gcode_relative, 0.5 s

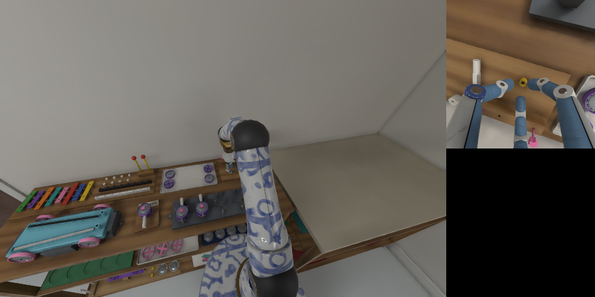R 561 -53 835, -3 -20 -98, 27 94 -20, 26, tips 0 -21 147, 18 11 147, -18 11 147. Base. Camera 22 133 1486, 73 -17 -66, -22 -98 0

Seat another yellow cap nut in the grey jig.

G91 G1 X0.2 Y-0.6 Z1.3 A10.8 B-1.2 C-4.2 S26.3
